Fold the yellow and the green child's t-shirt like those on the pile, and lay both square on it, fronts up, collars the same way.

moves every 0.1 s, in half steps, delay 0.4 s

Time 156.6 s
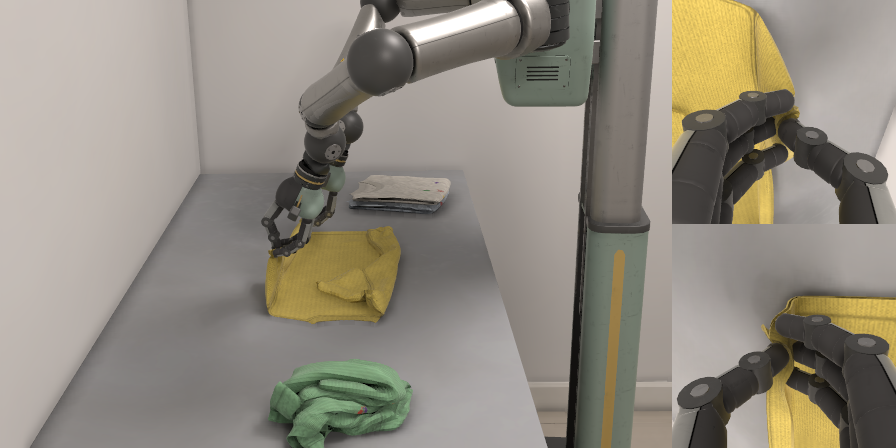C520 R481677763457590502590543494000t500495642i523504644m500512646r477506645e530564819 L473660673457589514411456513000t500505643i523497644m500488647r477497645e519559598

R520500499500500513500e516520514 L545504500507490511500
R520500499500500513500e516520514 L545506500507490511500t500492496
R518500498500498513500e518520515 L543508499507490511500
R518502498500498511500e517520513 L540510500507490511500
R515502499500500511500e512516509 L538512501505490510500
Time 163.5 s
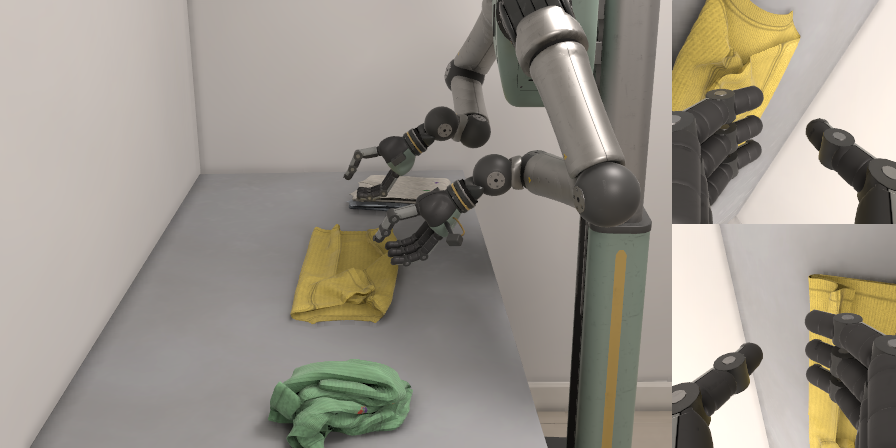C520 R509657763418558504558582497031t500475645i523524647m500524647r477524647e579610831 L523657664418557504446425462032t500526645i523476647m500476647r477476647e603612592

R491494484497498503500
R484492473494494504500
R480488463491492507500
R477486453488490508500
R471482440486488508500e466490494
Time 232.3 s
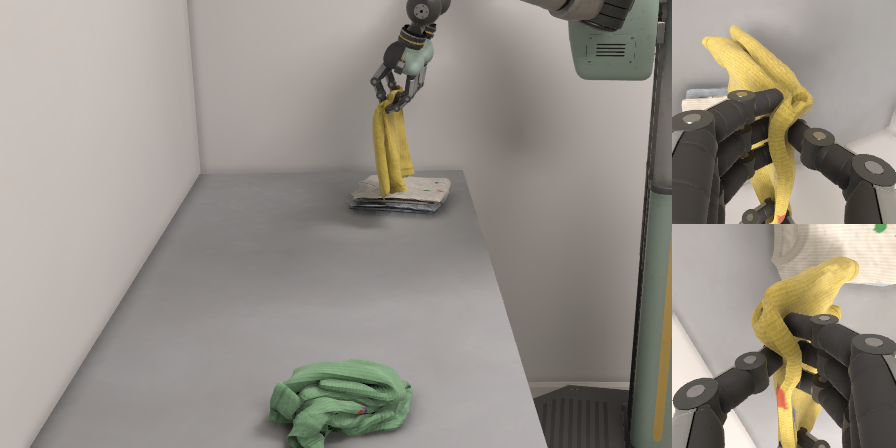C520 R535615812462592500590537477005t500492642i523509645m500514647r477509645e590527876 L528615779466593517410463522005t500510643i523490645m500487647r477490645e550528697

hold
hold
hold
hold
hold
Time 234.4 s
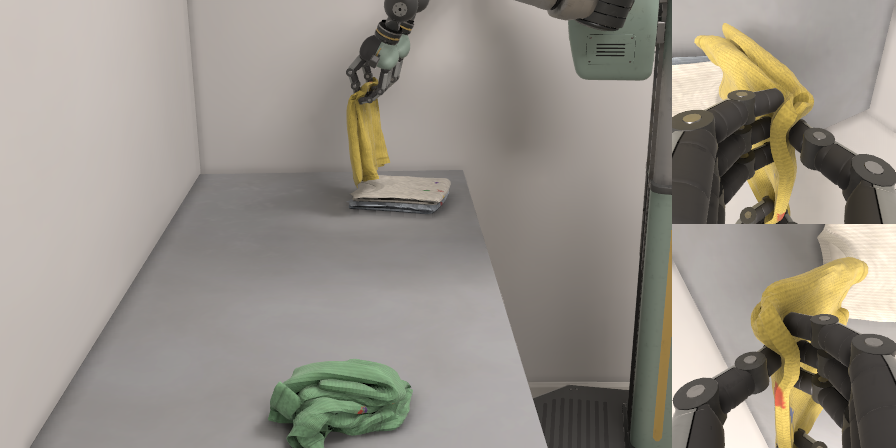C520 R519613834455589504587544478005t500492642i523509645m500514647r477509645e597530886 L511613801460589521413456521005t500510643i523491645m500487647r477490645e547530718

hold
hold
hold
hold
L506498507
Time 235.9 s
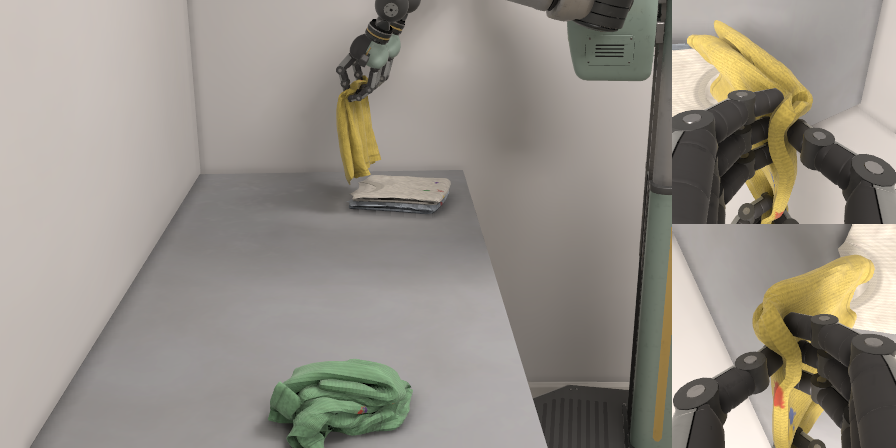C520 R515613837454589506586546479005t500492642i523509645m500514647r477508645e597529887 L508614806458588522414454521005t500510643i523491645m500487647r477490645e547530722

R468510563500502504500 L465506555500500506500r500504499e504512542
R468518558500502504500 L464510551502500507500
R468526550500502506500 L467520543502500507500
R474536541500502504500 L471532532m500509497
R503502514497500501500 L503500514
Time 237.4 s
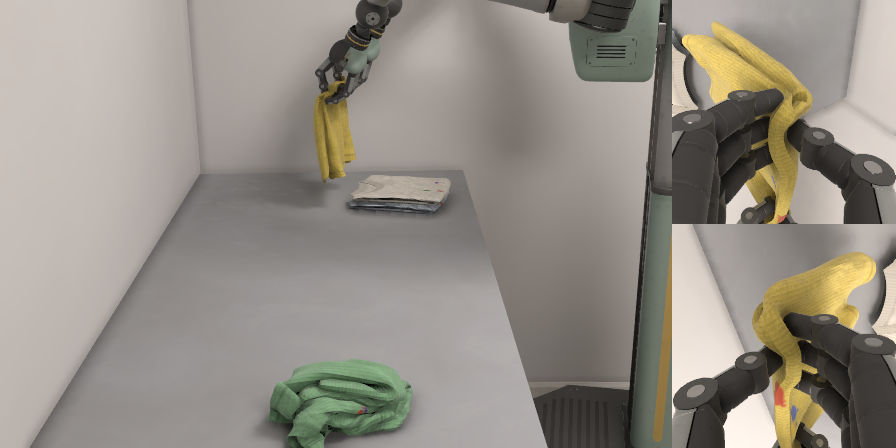C520 R501616849449586507583551479005t500492642i523509645m500514647r477508645e598534889 L494617818454586523416449521005t500510643i523491645m500487647r477491645e548535736

L504500512
hold
hold
hold
R503504514
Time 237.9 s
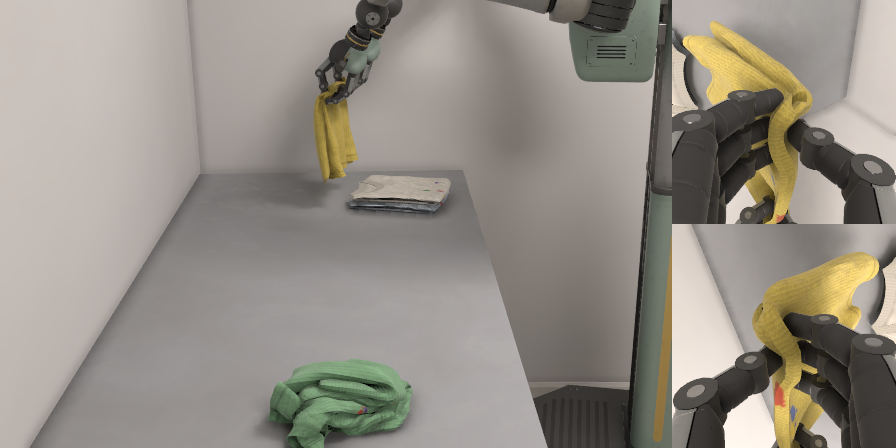C520 R502616849449586507583551479004t500492642i523508645m500514647r477508645e597534888 L494617818454586523417449521005t500510643i523491645m500487647r477491645e548535736

hold
hold
hold
hold
hold
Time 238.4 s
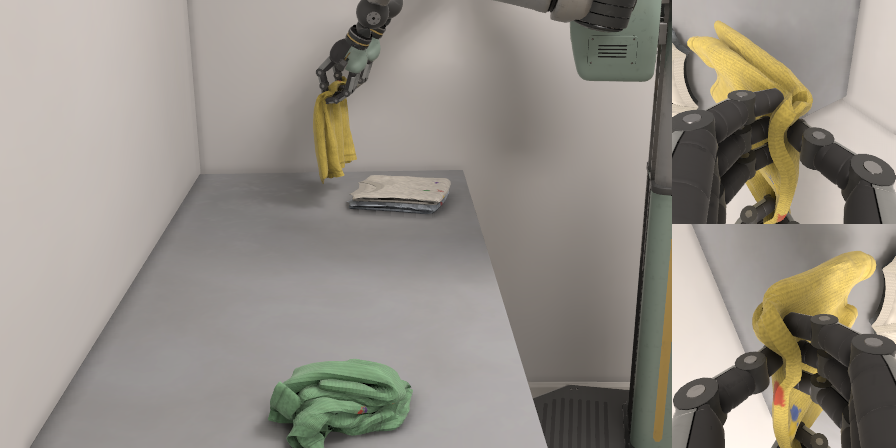C520 R502616849449586507583551479004t500492642i523508645m500514647r477508645e597534888 L494617818454586523417449521005t500510643i523491645m500487647r477491645e548535736

hold
hold
hold
hold
hold
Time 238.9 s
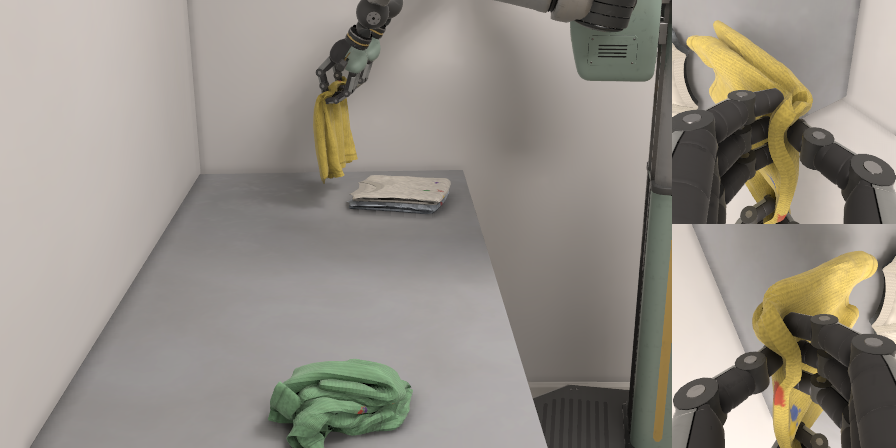C520 R502616849449586507583551479004t500492642i523508645m500514647r477508645e597534888 L494617818454586523417449521005t500510643i523491645m500487647r477491645e548535736

hold
B499504500
B498516500
B496532500
B495545500
R502490477502498501500 B494551500
B493550501
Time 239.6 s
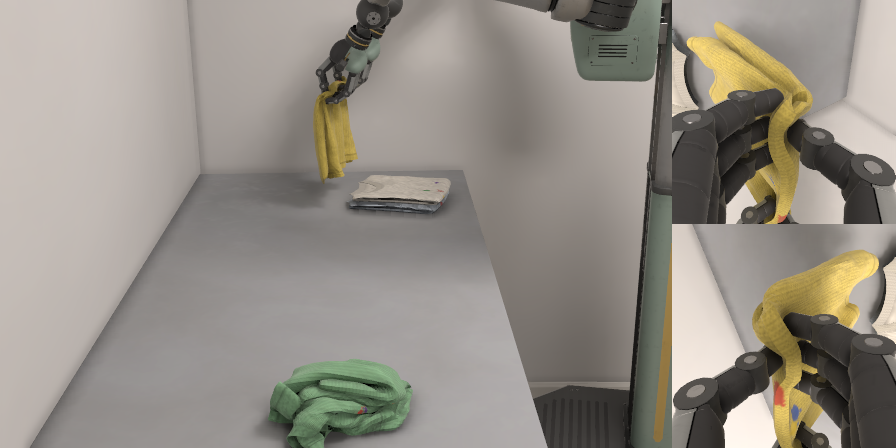C520 R502616849449586507583551478004t500492642i523508645m500514647r477508645e597534885 L494617817454586523417449521005t500510643i523491645m500487647r477491645e548535733

B494542501
B496528501
hold
hold
hold
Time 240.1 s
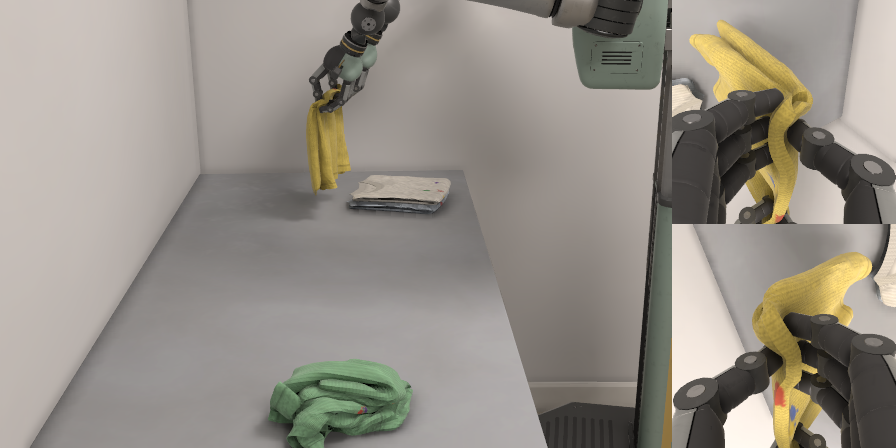C520 R498615821449586507583551479004t500492642i523508645m500514647r477508645e594534861 L490617789454585524416449521005t500510643i523491645m500487647r477491645e545535707

hold
hold
hold
hold
hold
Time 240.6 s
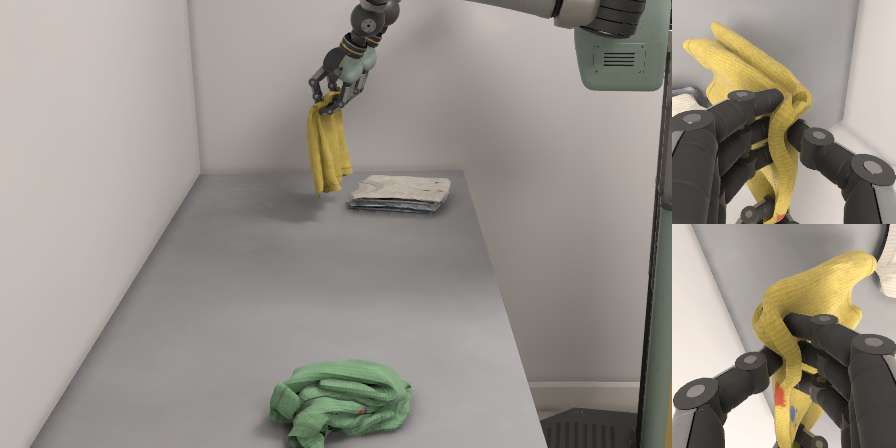C520 R498617823449586506583551478004t500492642i523508645m500514647r477508645e594534859 L491618792454586522417449522005t500510643i523491645m500487647r477491645e544535705

hold
hold
hold
hold
hold
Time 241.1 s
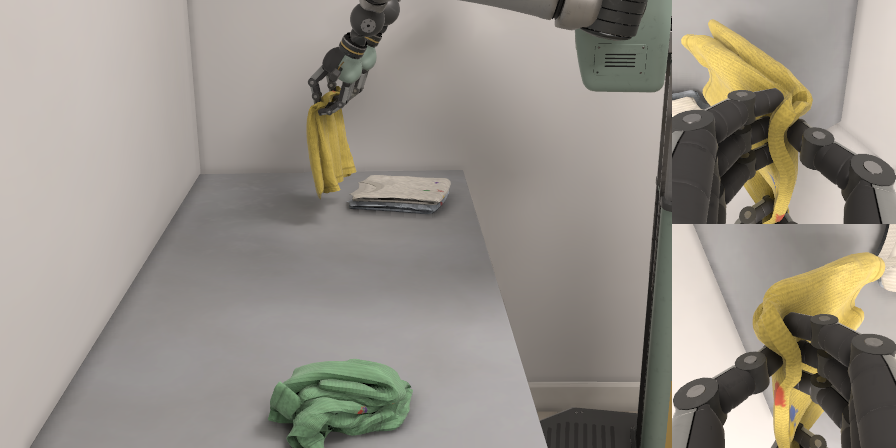C520 R498616821449586506583551479004t500492642i523508645m500514647r477508645e593534858 L490617789454586523416449521005t500510643i523491645m500487647r477491645e544535705

hold
hold
hold
hold
hold
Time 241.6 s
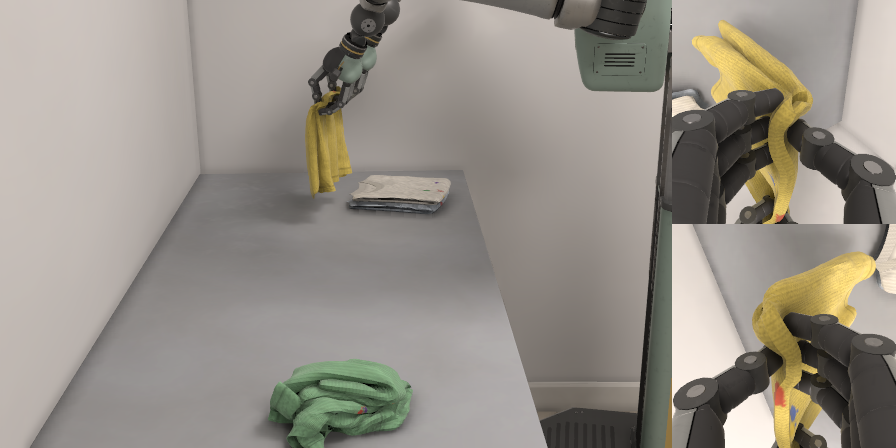C520 R498616821449586506583551479004t500492642i523508645m500514647r477508645e594534858 L490617790454586523417449521005t500510643i523491645m500487647r477491645e544535705

hold
hold
hold
hold
hold
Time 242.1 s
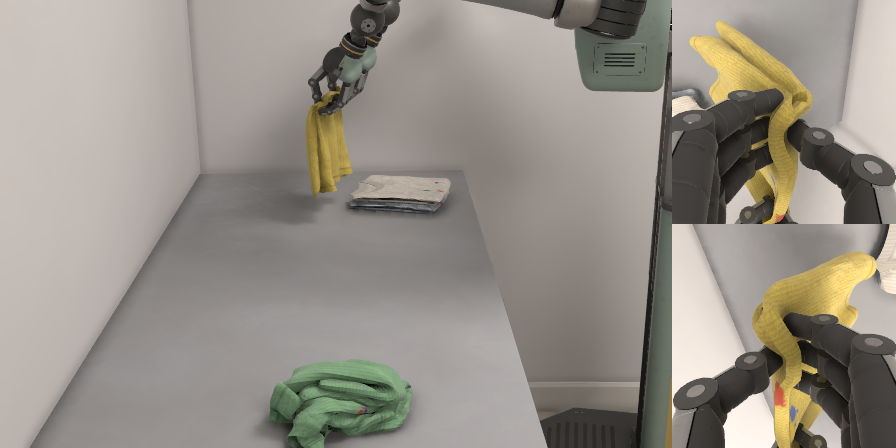C520 R498616821449586506583551478004t500492642i523508645m500514647r477508645e594534858 L490617790454586523417449521005t500510643i523491645m500487647r477491645e544535705

hold
hold
hold
hold
hold
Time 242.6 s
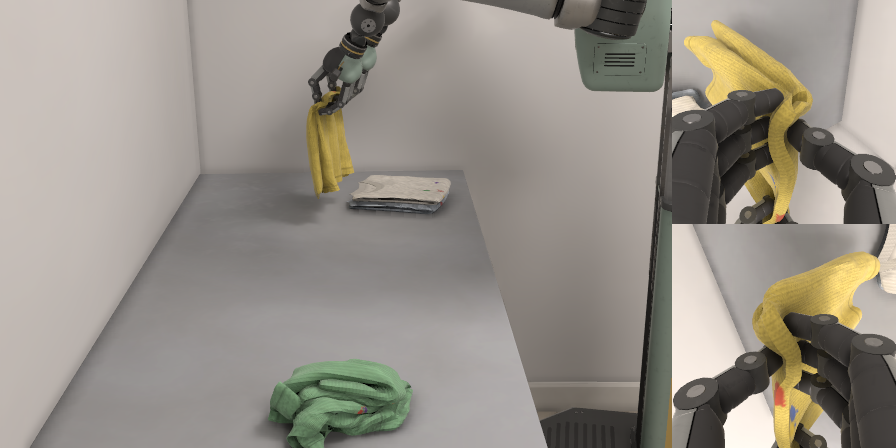C520 R498616821449586506583551479004t500492642i523508645m500514647r477508645e594534858 L490617790454586523417449521005t500510643i523491645m500487647r477491645e544535705

B500502497
B501506485
B502512468
B503517452
B504521441
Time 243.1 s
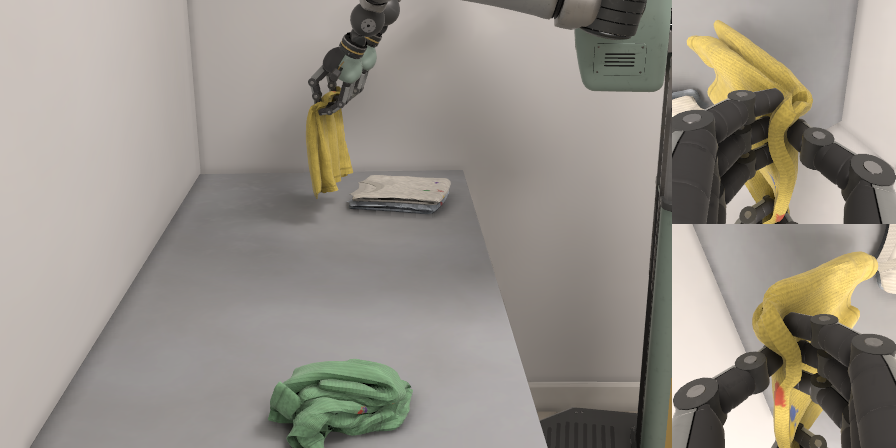C520 R498616821449586506583551478004t500492642i523508645m500514647r477508645e594534858 L491617790454586523417449522005t500510643i523491645m500487647r477491645e544535705

Rt500509496 B505523437
B505522440
B504519446
B503515458
Rt500509496 B501509474
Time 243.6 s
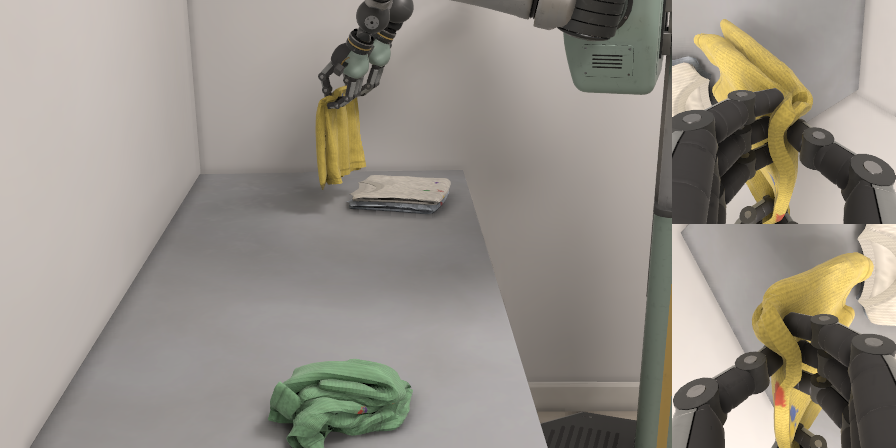C520 R512616841451586516578551463004t500492642i523508645m500514647r477508645e612534859 L498617811459586531422449536005t500509643i523491645m500487647r477491645e536535718

Li500505499
Ri500496499
Rm500490497r500497499
Lt500490495r500505498
Rt500510496
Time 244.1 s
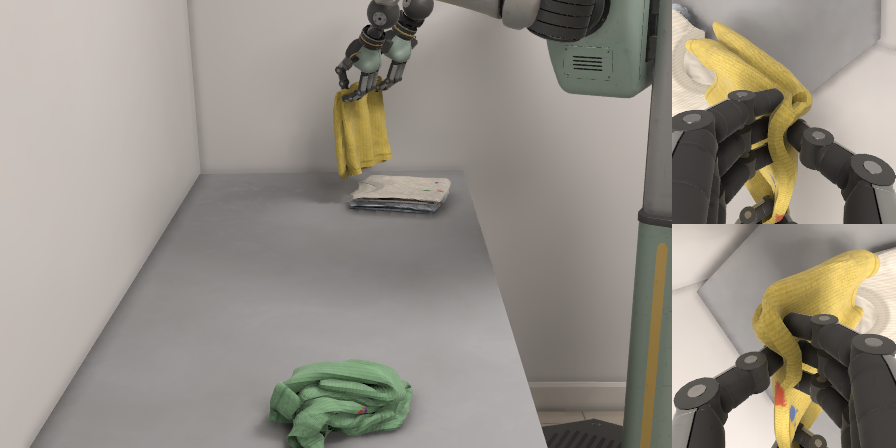C520 R523616853454586522572551453004t500492642i523508645m500514647r477508645e626534858 L506617825463586536427449546005t500509643i523491645m500487647r477491645e531535728

Ri500496498
hold
Rm500489496
Rr500497499
Rt500510495
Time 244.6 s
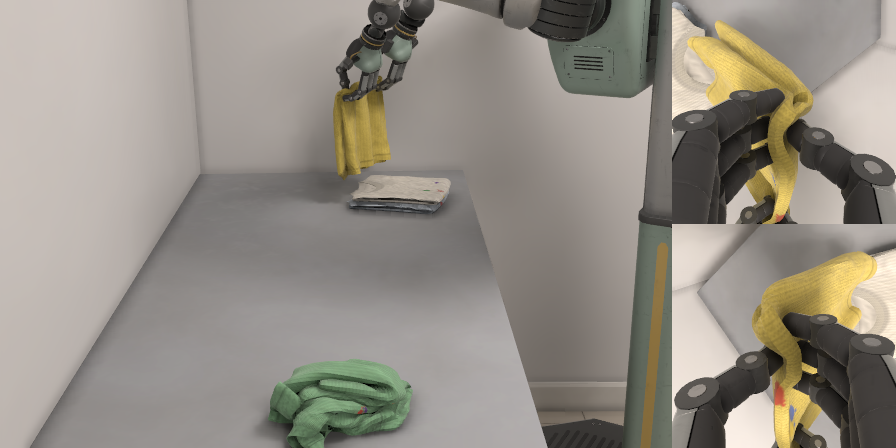C520 R523616853453586522572551454004t500492643i523508645m500514647r477507644e626534858 L506617825463586536427449546005t500509643i523491645m500487647r477491645e531535728

hold
hold
hold
hold
hold
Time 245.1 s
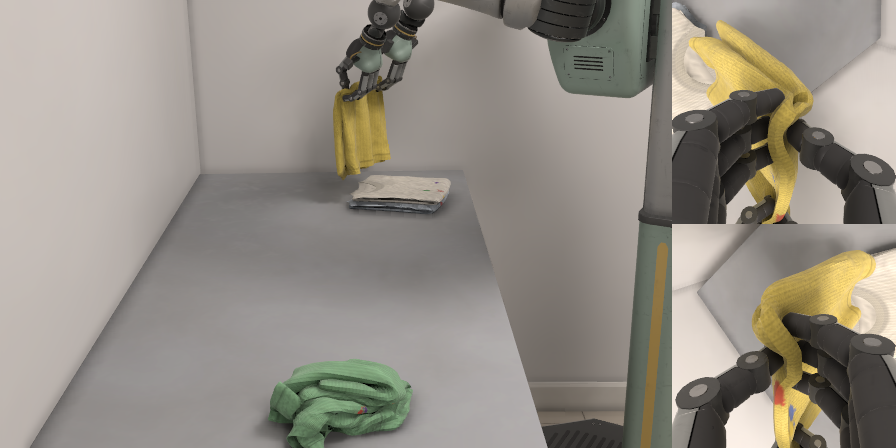C520 R523616853453586522572551454004t500492643i523508645m500514647r477506644e626534858 L506617825463586536427449546005t500509643i523491645m500487647r477491645e531535728

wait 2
R493496495500496500500 L496496494500496500500
R482496496500494500500 L489496489500494500500
R472496494502490501500 L484494486502490501500
R464496493502488501500 L478494483501486503500
R462496494501486503500 L476494485499486502500
R462496494501486503500 L476496485500486500500
R463498495502486501500 L478498485502486501500
R462498494502486501500 L478498485501486503500
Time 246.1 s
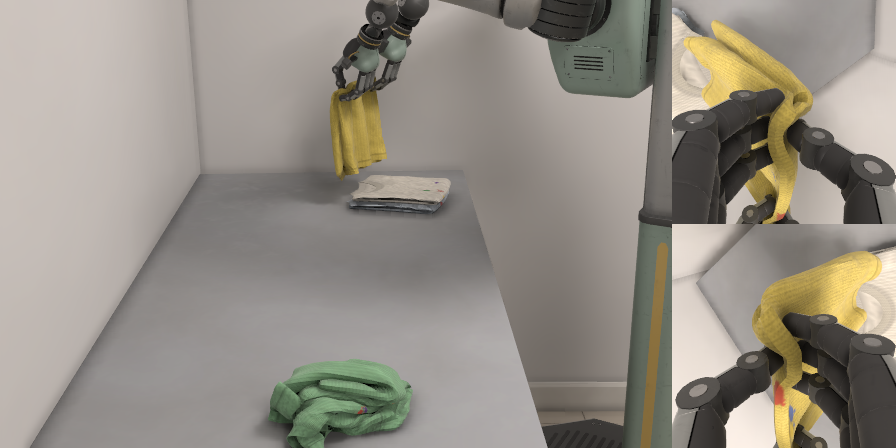C520 R517616852452586519575551459004t500492643i523508645m500514647r477506644e622534856 L503617823460585534424449541005t500509643i523491645m500487647r477491645e531535728

R462502494501486503500 L476502485499484502500
R463504497501486503500 L475504486499486502500
R464508499502486501500 L478508492501486503500
R467510498500486500500 L481512495502486501500
R475512497499490502500 L485514494500488500500
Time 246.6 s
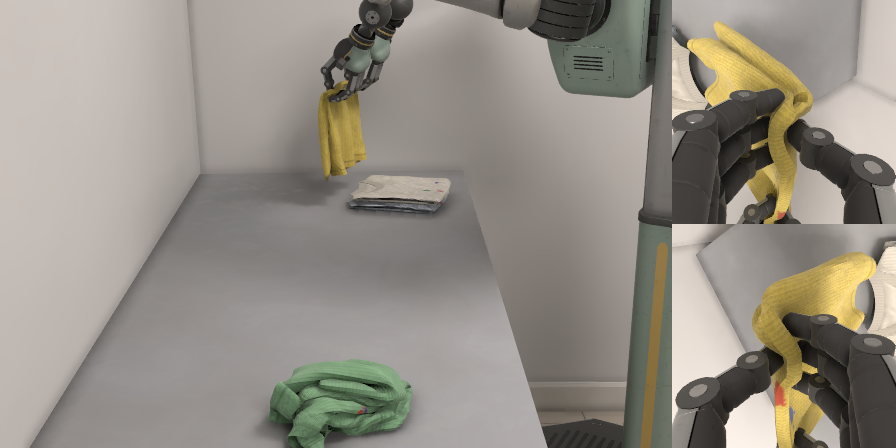C520 R506616851449585513580553470004t500492643i523508645m500514647r477506644e616536853 L495617820455585528420448530005t500509643i523491645m500487647r477491645e531536729

R485510499501492503500 L491510497499492502500
R496506499 L499504497
R501500498 L501498496502498501500
hold
hold
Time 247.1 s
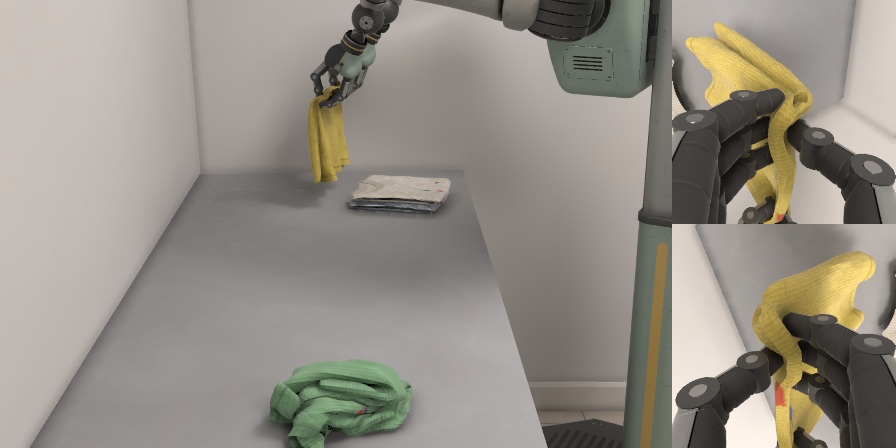C520 R498620852447585508582553479004t500492643i523508645m500514647r477506644e610539849 L490620819451584523418447521005t500509643i523491645m500487647r477491645e533539732

hold
hold
L501498496
L498498493
L497498490
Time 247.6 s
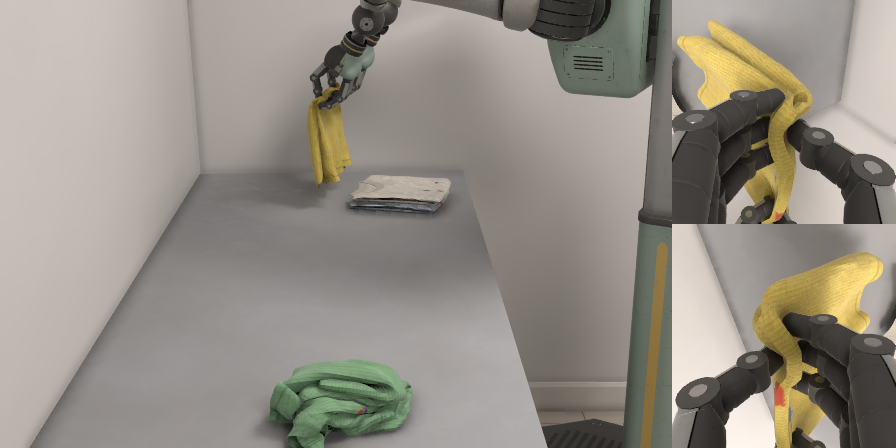C520 R498620852447584508582553480004t500492643i523508645m500514647r477506644e610540848 L490620819451584523418447520005t500509643i523491645m500487647r477491645e533539732

L499498491
R503498499
hold
hold
hold
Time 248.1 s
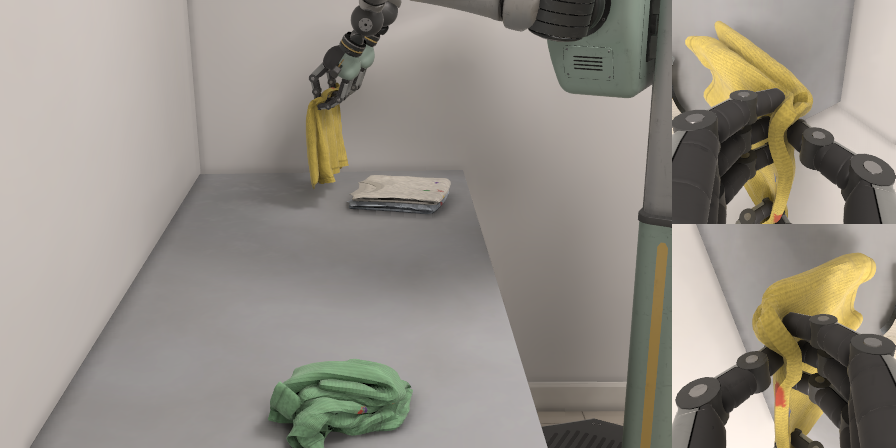C520 R498620852447584507582553480004t500492643i523508645m500514647r477506644e610540848 L489621818451584523418447520005t500509643i523491645m500487647r477491645e532539731

hold
hold
hold
hold
hold
